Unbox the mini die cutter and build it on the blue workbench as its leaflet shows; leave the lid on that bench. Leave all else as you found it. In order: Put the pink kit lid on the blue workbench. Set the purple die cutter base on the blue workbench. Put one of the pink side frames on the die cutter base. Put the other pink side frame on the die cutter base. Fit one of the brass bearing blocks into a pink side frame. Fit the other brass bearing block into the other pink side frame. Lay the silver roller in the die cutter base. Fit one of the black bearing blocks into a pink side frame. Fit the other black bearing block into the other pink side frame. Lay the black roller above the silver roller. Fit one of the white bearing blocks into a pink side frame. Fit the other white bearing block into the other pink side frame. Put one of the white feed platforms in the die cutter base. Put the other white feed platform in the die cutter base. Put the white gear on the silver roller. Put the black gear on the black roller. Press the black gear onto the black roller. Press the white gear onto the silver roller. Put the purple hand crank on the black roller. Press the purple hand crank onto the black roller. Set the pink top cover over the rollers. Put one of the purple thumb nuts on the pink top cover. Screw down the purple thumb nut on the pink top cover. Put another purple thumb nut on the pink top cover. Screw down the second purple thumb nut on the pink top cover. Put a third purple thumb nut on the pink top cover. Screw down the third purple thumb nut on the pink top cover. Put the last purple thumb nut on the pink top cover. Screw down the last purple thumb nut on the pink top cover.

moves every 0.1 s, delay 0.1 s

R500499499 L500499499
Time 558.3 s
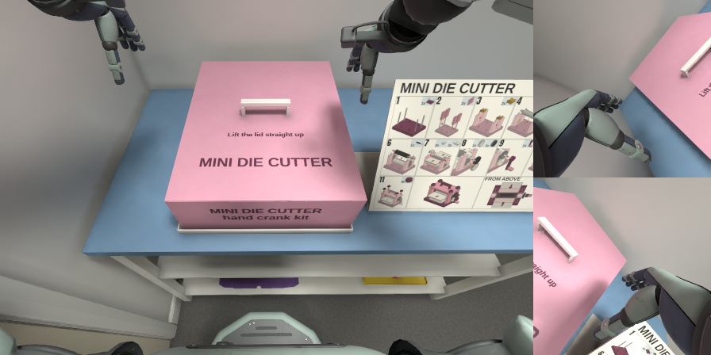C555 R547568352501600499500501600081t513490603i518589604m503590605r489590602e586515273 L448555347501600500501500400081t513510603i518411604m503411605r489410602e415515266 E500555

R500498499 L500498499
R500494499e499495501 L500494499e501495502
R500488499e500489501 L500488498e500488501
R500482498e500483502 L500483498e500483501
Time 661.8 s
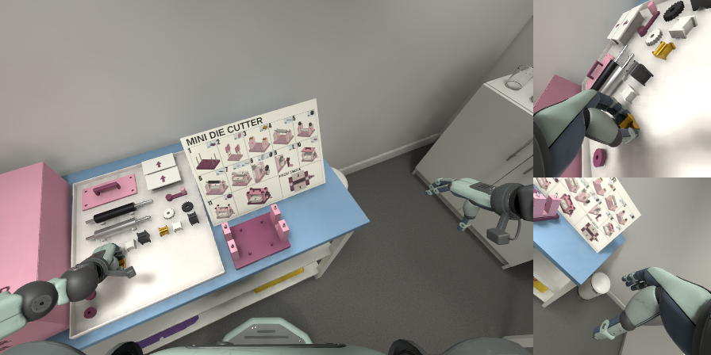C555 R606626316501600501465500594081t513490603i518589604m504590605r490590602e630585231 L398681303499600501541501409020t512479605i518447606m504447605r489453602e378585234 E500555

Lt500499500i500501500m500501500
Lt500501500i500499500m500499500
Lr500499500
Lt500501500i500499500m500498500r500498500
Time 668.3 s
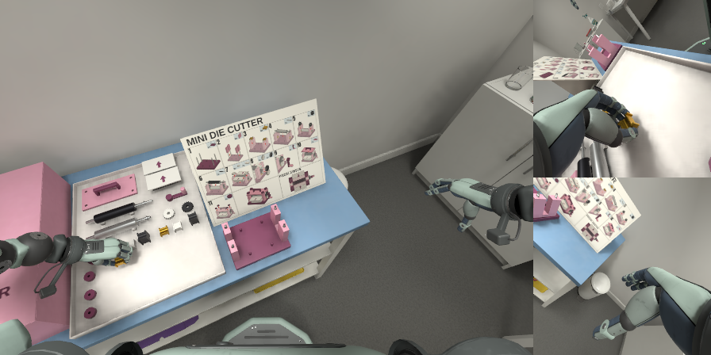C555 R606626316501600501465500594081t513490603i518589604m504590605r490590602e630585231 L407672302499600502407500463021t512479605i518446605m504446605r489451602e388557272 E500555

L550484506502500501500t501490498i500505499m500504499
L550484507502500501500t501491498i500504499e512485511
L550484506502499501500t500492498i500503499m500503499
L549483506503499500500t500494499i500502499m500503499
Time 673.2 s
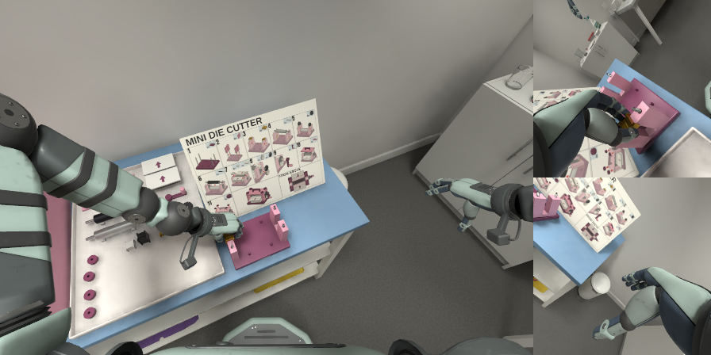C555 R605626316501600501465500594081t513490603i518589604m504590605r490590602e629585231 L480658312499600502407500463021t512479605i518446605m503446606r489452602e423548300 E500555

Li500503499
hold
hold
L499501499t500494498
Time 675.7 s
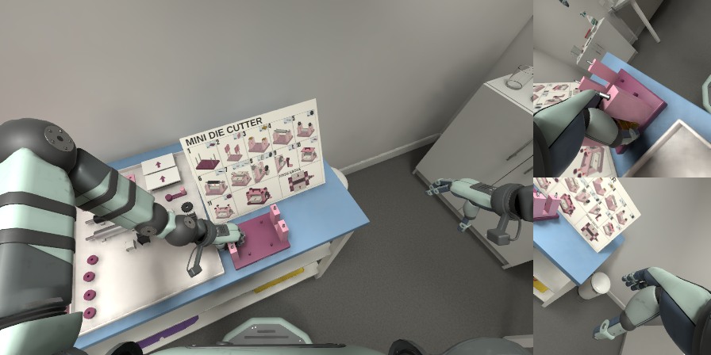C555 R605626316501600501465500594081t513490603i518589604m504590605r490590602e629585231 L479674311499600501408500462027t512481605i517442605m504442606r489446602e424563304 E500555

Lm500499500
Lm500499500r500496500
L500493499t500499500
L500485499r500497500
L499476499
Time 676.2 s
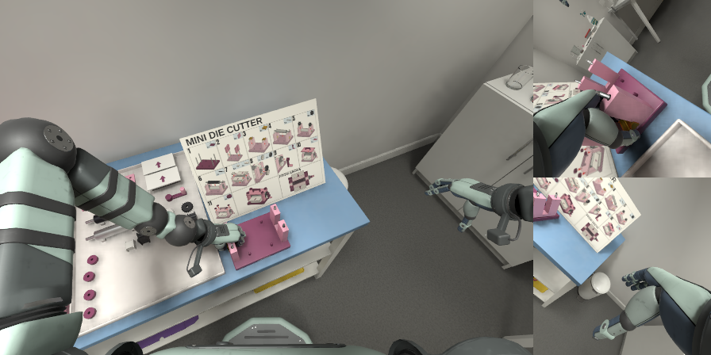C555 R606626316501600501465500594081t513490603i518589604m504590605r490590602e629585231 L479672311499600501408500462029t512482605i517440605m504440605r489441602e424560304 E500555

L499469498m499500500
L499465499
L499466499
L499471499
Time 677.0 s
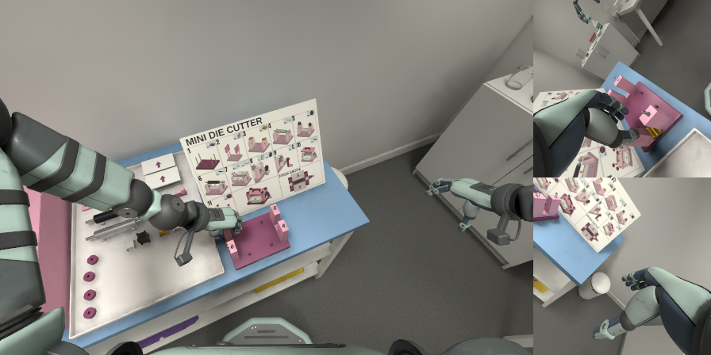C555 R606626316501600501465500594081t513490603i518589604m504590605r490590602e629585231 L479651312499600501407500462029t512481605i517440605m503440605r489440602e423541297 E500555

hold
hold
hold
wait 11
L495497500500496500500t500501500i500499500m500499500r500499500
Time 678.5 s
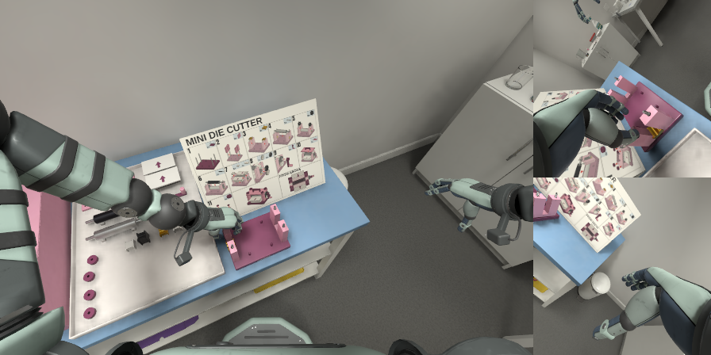C555 R606626316501600501465500594081t513490603i518589604m504590605r490590602e629585231 L479651311499600501407500462029t512481605i517440605m503440605r489440602e423541297 E500555

L490495501500491500500t500504500i500496500m500496500r500496500
L484493503500487499500t500506500i500494500m500494500r500494500
L480492505500485499500t500505500e483495488
L478492505500483500500e483495488
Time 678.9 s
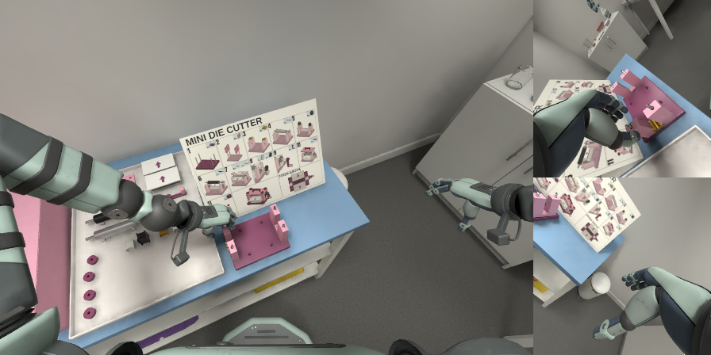C555 R605626316501600501465500594081t513490603i518589604m504590605r490590602e629585231 L473649313499600501415500447039t512486605i517435606m503435605r489435602e417539293 E500555

L477493505501482500500e487494489
L478494505500482500500e490495490
L478496505500482500500e491496491
L478498505500482500500
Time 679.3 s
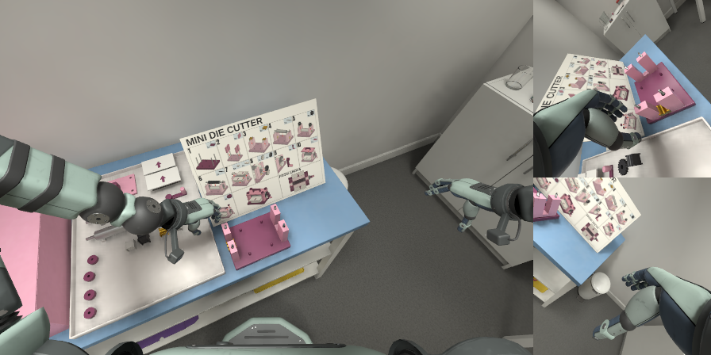C555 R606626316501600501465500594081t513490603i518589604m504590605r490590602e629585231 L464646316499600501433500426041t512487605i517434606m503434605r489434602e412537288 E500555

L478499505500482500500
L477499506500482500500
L477499506501482500500
L477500505501482500500
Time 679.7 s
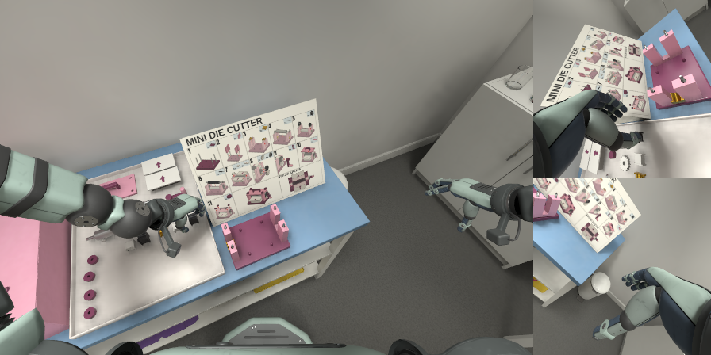C555 R606626316501600501465500594081t513490603i518589604m504590605r490590602e630585231 L455646319499600500455500411041t512487605i517434606m503434605r489434602e410536286 E500555

L478500505500482499500
L478499505500482500500
L478499505500482500500
L478500505500482500500
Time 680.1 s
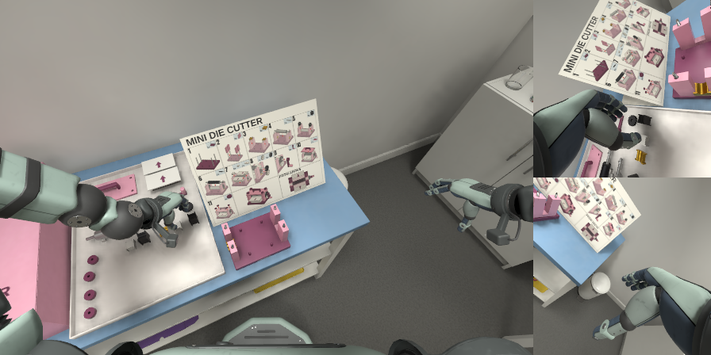C555 R606626316501600501465500594081t513490603i518589604m504590605r490590602e630585231 L445646321500600500481500402041t512487605i517434606m503434605r489434602e411534285 E500555

L478502506500482500500
L477508505501483500500
L477514505501483500500
L477521505500482500500
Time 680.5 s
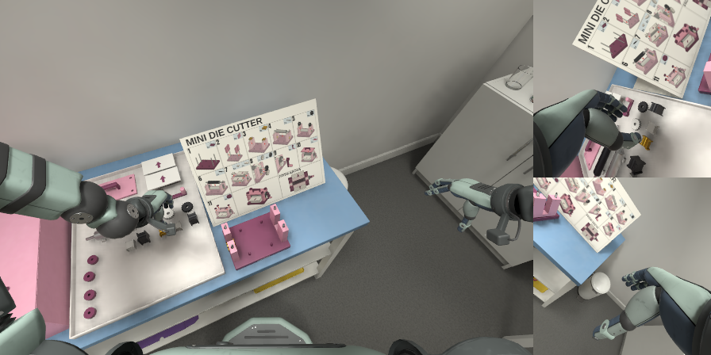C555 R606626316501600501465500594081t513490603i518589604m504590605r490590602e629585231 L436650324500600501507501400041t512487605i517434606m503434605r489434602e412536288 E500555

L478527505500482500500
L479533505500483500500
L480536505500484500500
L484531504500487500500
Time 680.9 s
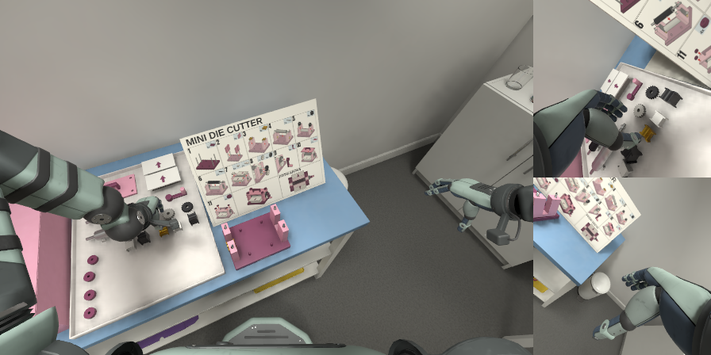C555 R606626316501600501465500594081t513490603i518589604m504590605r490590602e629585231 L427663327500600500532500405041t512487605i517434606m503434605r489434602e415547296 E500555

L489522502501491500500
L493510500501495500500
L497503499
hold
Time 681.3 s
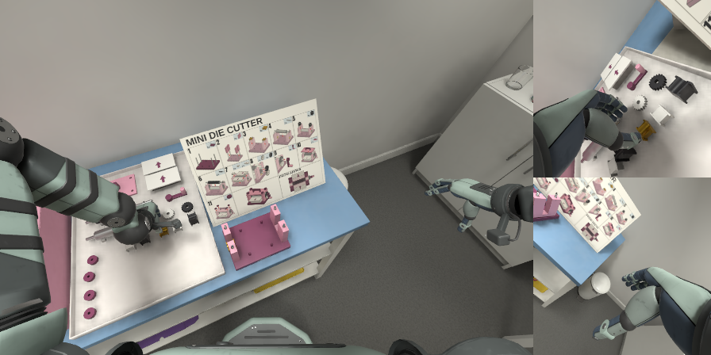C555 R606626316501600501465500594081t513490603i518589604m504590605r490590602e630585231 L424670328500600500541500409041t512487605i517434606m503434605r489434602e416553298 E500555

hold
hold
hold
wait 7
L499509498
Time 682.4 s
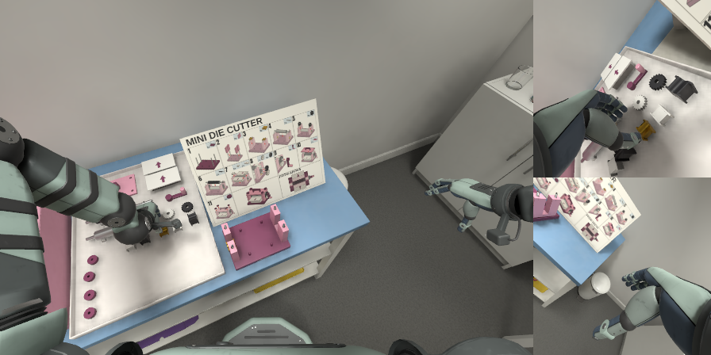C555 R606626316501600501465500594081t513490603i518589604m504590605r490590602e630585231 L424670328500600500540500409041t512487605i517434606m503434605r489434602e416553298 E500555

L499518496500501499500
L499521496
L499519497
L499518499
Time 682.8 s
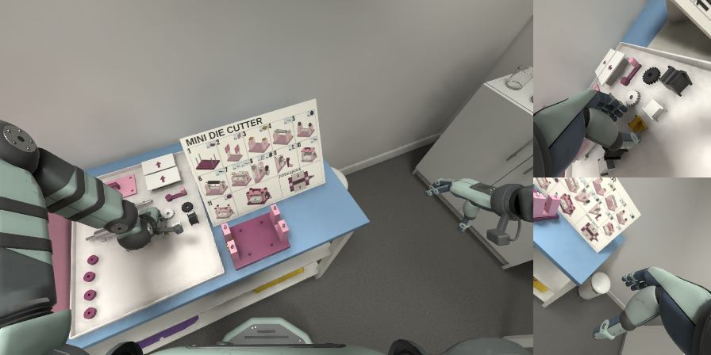C555 R606626316501600501465500594081t513490603i518589604m504590605r490590602e630585231 L424678326501600500540500408041t512487605i517434606m503434605r489434602e416561300 E500555

L500516499
L500509499
hold
L499501499t500497500i500502500m500502500r500502500
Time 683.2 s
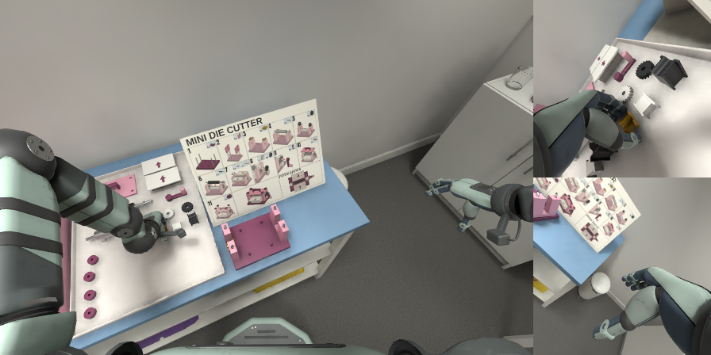C555 R606626316501600501465500594081t513490603i518589604m504590605r490590602e629585231 L424682327501600500540500408041t512487605i517434605m503434605r489434602e417565301 E500555

Lt500494500i500506500m500505500r500505500
Lt500490500i500509500m500509500r500508500
Lt501488500i500511500m500511500r500510500
Lt501495499i500502499m500501499r500506500
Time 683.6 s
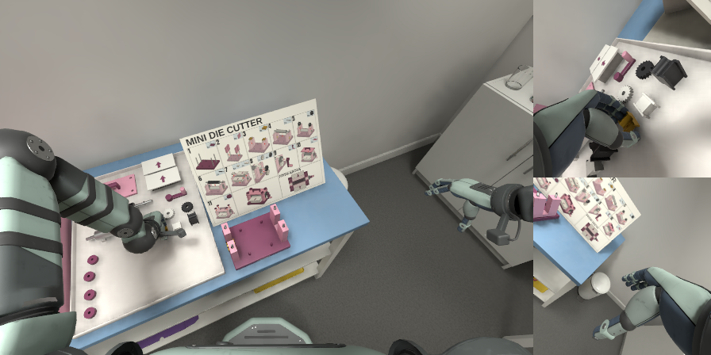C555 R606626316501600501465500594081t513490603i518589604m504590605r490590602e629585231 L424682327501600500540500408028t512482605i517442606m503442605r489441602e417565302 E500555

Lt501490498i500505499m500502499r500505500
Lt502485496i500507498m500503499
hold
Lm501505499r500504500
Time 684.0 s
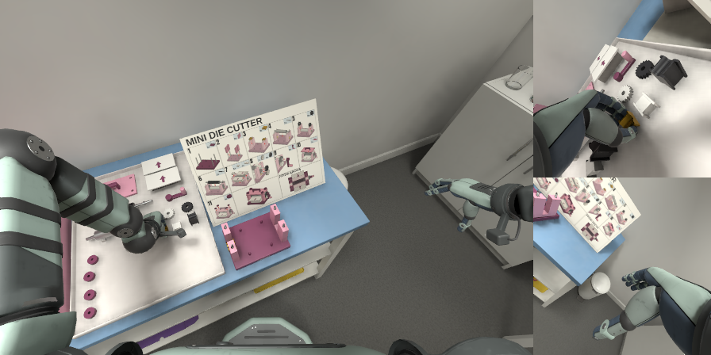C555 R606626316501600501465500594081t513490603i518589604m504590605r490590602e629585231 L424682327501600500540500408018t513475604i517447605m503443605r489446602e417565301 E500555

Lt500491498
hold
Lm500505499
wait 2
L501498494
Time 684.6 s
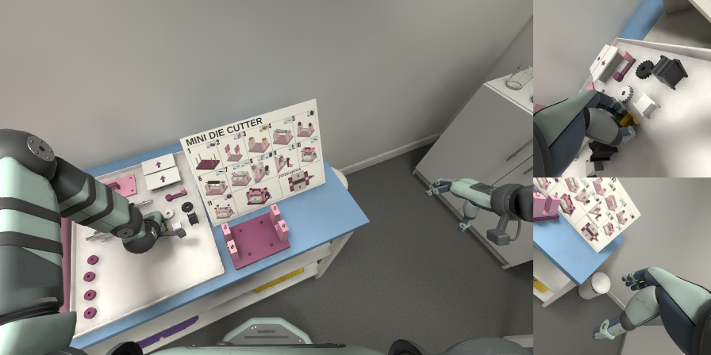C555 R606626316501600501465500594081t513490603i518589604m504590605r490590602e629585231 L424682327501600500540500408018t513475604i517447605m504443605r489449602e417565301 E500555

L503495490
L504495488t499490497i500505499m500507498r500501500
L505498486
L504500485
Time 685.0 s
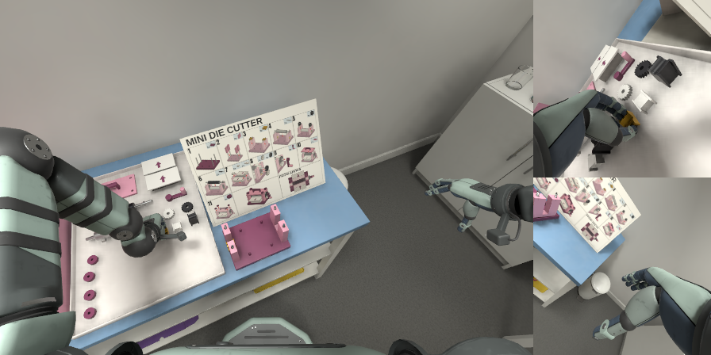C555 R606626316501600501465500594081t513490603i518589604m504590605r490590602e630585231 L426681323501600500540500408018t513475604i517447605m504444605r489450602e417564301 E500555

L502500484
L498500484
L495500485
L494502487
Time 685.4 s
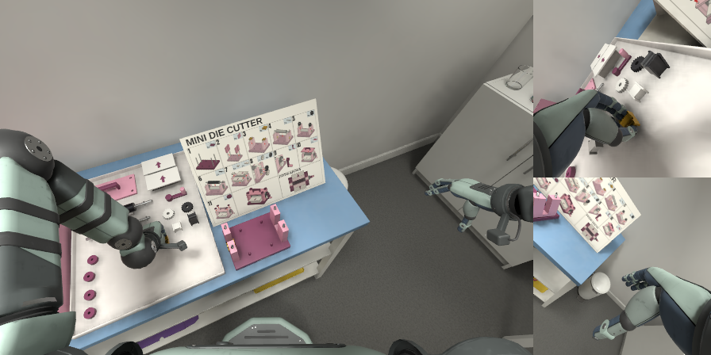C555 R606626316501600501465500594081t513490603i518589604m504590605r490590602e629585231 L426681316501600500540500408018t513476604i517447605m503444605r489450602e416565301 E500555

L494504490e494506497
L497504494
L498501497
hold
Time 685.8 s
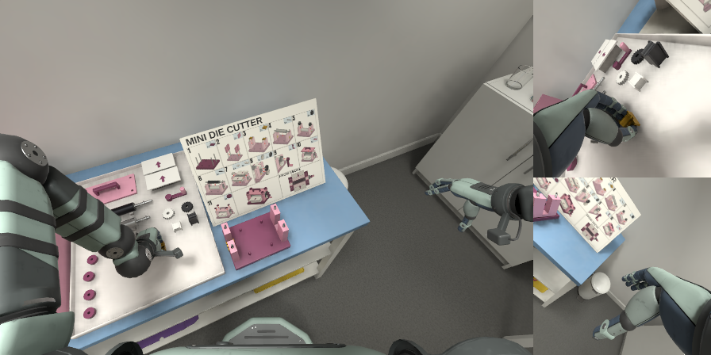C555 R606626316501600501465500594081t513490603i518589604m504590605r490590602e630585231 L425681313501600501540500408018t513476604i517447605m504444605r489450602e414566300 E500555

hold
Lt500490498m500506498
Lt500496499i500502499m500503499
Lt500501500i500499500m500499500
Lr500499500
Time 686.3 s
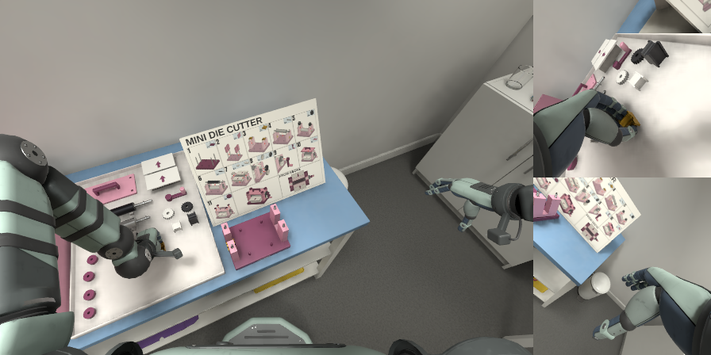C555 R606626316501600501465500594081t513490603i518589604m504590605r490590602e629585231 L425681313501600500540500408018t513476604i517447605m504444605r489450602e414566300 E500555

Lt500501500i500499500m500499500
Lt500501500i500499500m500499500r500498500
Lt500502500i500498500m500498500r500497500
Lt499507500i500493500m500494500r500493500
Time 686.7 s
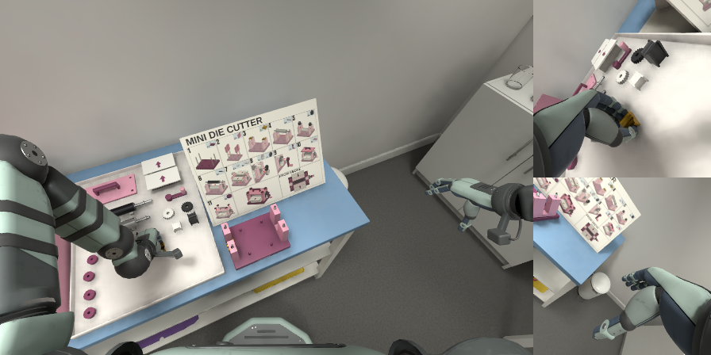C555 R606626316501600501465500594081t513490603i518589604m504590605r490590602e629585231 L425681313501600500540500408021t514477604i517445605m504442605r489449602e414566300 E500555

Lt499509500i500491500m500493500r500490500
Lt499509500i500490500m500493500r500490500
Lt499507500
L500494499t500505501i501495501
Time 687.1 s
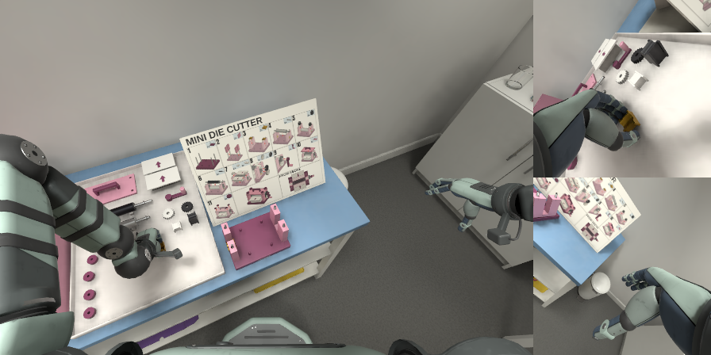C555 R606626316501600501465500594081t513490603i518589604m504590605r490590602e630585231 L425681313501600500540500408038t512485604i517435605m504435605r489438602e414566300 E500555

L500484499t500501501i500499501m500500501
L499479499t501494500i500502500m500501500
L499479499t500498500i500501500m499500500
L500486498499507499500t500498500i500503500m500503500
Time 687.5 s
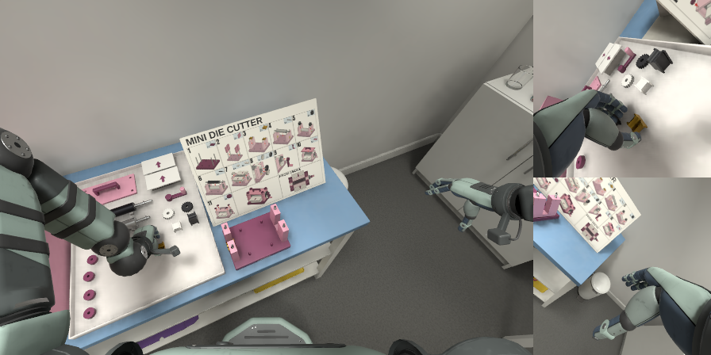C555 R606626316501600501465500594081t513490603i518589604m504590605r490590602e630585231 L425674313501600500540500408037t513484604i518435605m503435605r489437602e413558298 E500555

L500494499499517499500t500497500i500502500m500501500
L499498500500523500500t500501500i500501500
L498499501501525500500t500501500i500501500m500501500
L499500500501530500500t500501500
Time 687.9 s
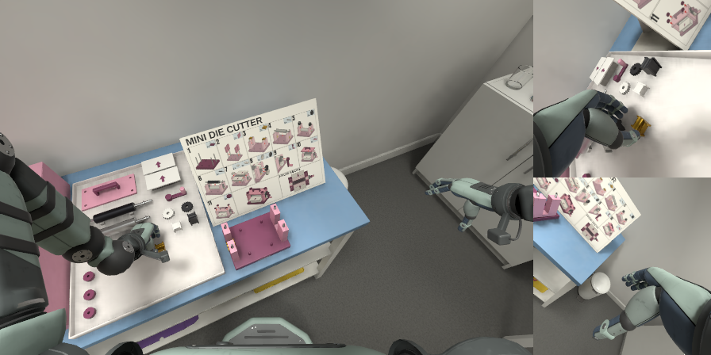C555 R606626316501600501465500594081t513490603i518589604m504590605r490590602e630585231 L425672313501600499511499401035t513484604i518436605m503436605r489437602e411556296 E500555

L500499499501541500500
L500499499501550500500
L500499500501553500500
L500499500500553500500
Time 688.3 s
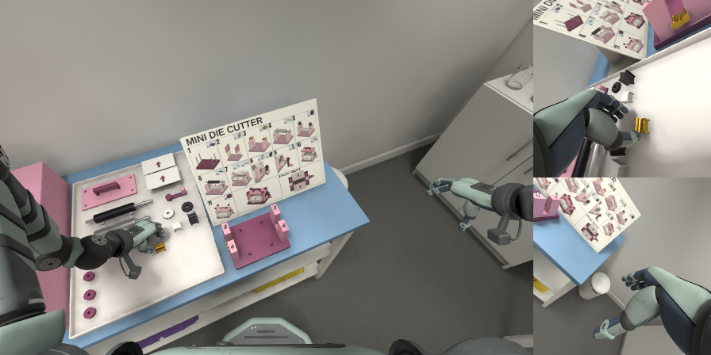C555 R606626316501600501465500594081t513490603i518589604m504590605r490590602e630585231 L425672313500600500446500416035t513485604i518437605m503437605r489437602e409559296 E500555

L500499499500553501500
L500499498500543501500
L501499498499522500500
L500500498
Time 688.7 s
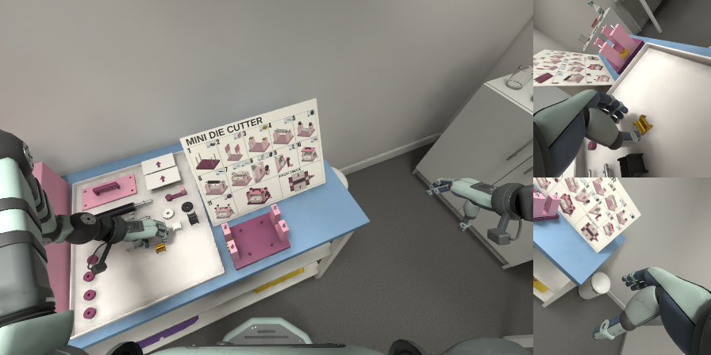C555 R606626316501600501465500594081t513490603i518589604m504590605r490590602e630585231 L425672313500600500409500460035t513485604i518437605m503437605r489437602e414561299 E500555

L500500498500500499500
hold
hold
hold
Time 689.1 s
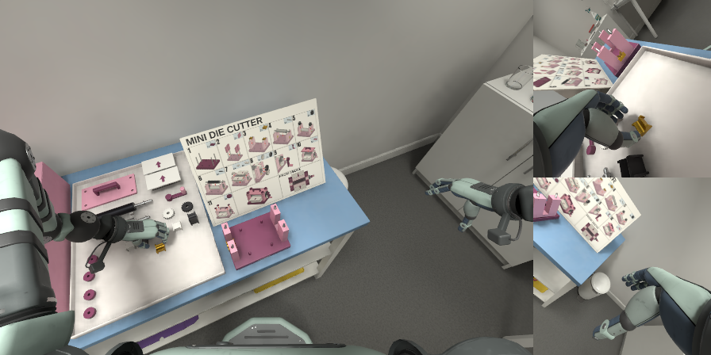C555 R606626316501600501465500594081t513490603i518589604m504590605r490590602e630585231 L425672313500600500408500460035t513485604i518437605m503437605r489437602e414561299 E500555

hold
hold
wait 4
L500506499499500501500t500499500i500501500m500501500r500501500
L501513498499499501500t500497500i500502500
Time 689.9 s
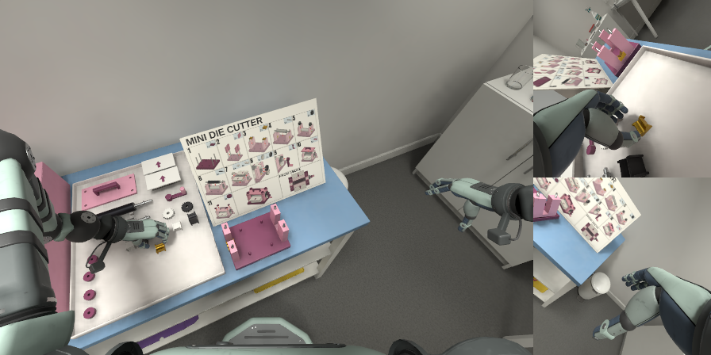C555 R606626316501600501465500594081t513490603i518589604m504590605r490590602e630585231 L425672313500600500409500460035t513484604i518437605m503437605r489437602e414562299 E500555

L501516498499499500500t500492499i500505499m500502499
L500515498t500499500i500501500m500501500
L500514498i500499500
L500512499m500499500
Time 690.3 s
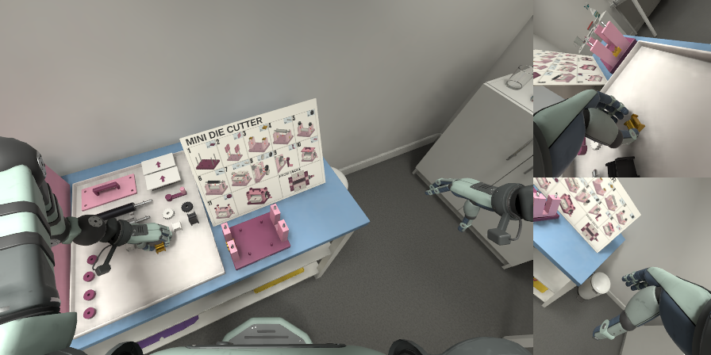C555 R606626316501600501465500594081t513490603i518589604m504590605r490590602e630585231 L425679312500600498409499459028t513480604i517440605m503439605r489438602e413568299 E500555

L499507499
L500502499t500501500
hold
Lt500498500i500501500m500501500r500502500
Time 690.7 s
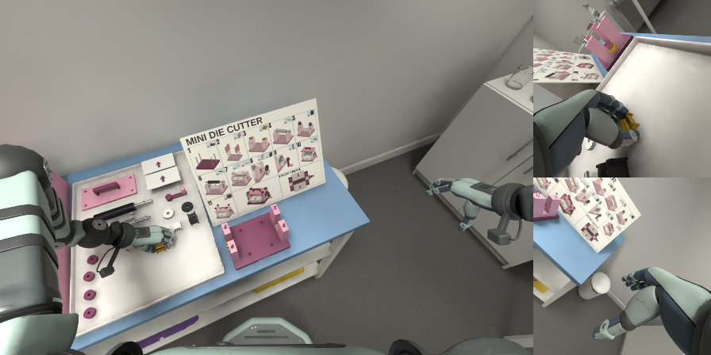C555 R606626316501600501465500594081t513490603i518589604m504590605r490590602e630585231 L425682313500600499409499459031t512483604i517439605m503438605r489438602e413570300 E500555

Lt500495500i500504500m500504500r500505500
hold
Lt500496500m500504500r500505500
Lt500497500i500504500m500504500
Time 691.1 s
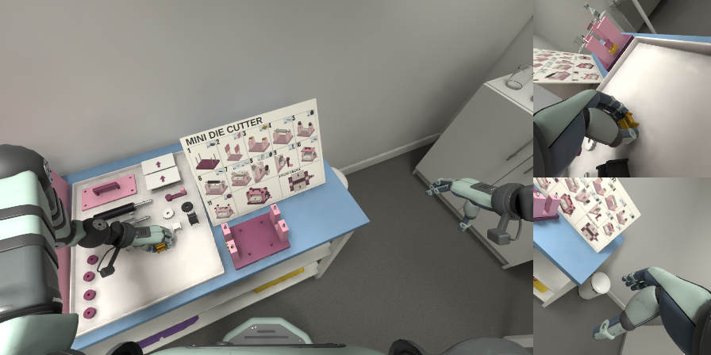C555 R606626316501600501465500594081t513490603i518589604m504590605r490590602e629585231 L426681313500600499409500459025t513478604i517441605m503442605r489443602e413570300 E500555

Lt500496499i500502500m500501500r500504500
Lt501492498i500505499m500501500
Lt501488497i500507498m500502499
hold
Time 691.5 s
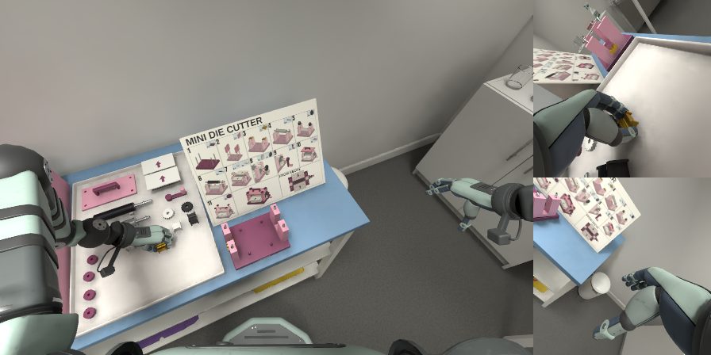C555 R606626316501600501465500594081t513490603i518589604m504590605r490590602e629585231 L426681313500600499409500459021t513476604i517442605m503442605r489446602e413570300 E500555

Li500508498m500505498r500501500
hold
hold
Lt500490497m500504499
L498498498
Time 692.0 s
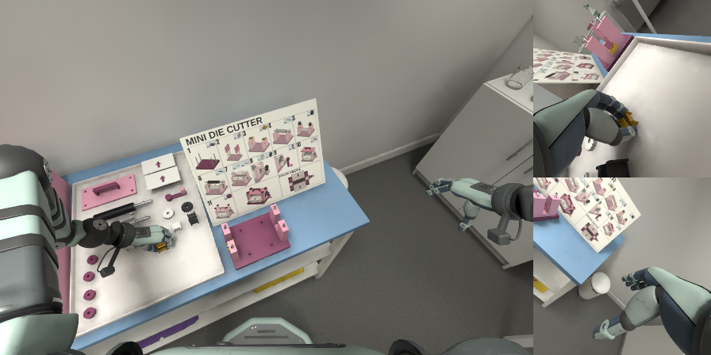C555 R606626316501600501465500594081t513490603i518589604m504590605r490590602e629585231 L426682313500600499409500459021t513476604i518442605m503443605r489447602e413570300 E500555

L498489498
L502479500
L511473501
L521472502501500501500
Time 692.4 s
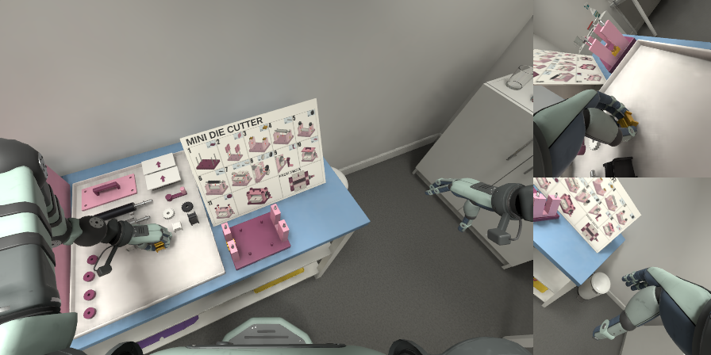C555 R606626316501600501465500594081t513490603i518589604m504590605r490590602e630585231 L426676313500600498409499459021t513476604i518442605m503443605r490447602e415563300 E500555

L531470504502500501500
L539469505
L541468505502500500500
L541468506502500501500
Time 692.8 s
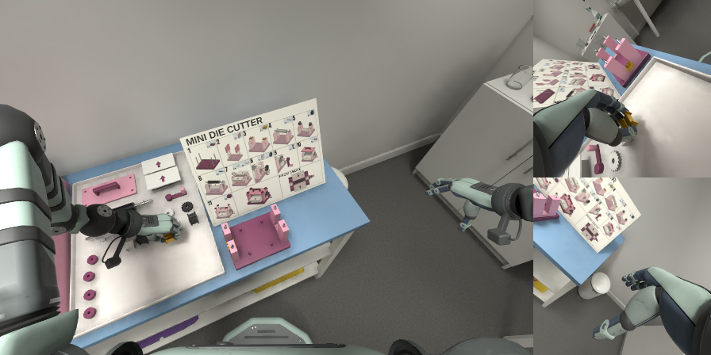C555 R606626316501600501465500594081t513490603i518589604m504590605r490590602e630585231 L440663315499600500409499459021t513476604i518442605m503443605r490447602e426548301 E500555

L542468506502500501500
L543471506502500500500
L545478506502500500500
L548486506503500500500
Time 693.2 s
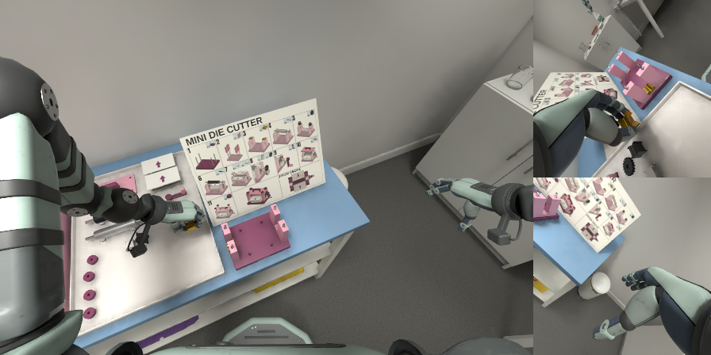C555 R606626316501600501465500594081t513490603i518589604m504590605r490590602e629585231 L459650318498600504409499459021t513476604i518442605m503443605r490447602e442536299 E500555

L550493507503500501500
L551497508503500501500
L552499508503500501500e539499497
L551500507e526499497
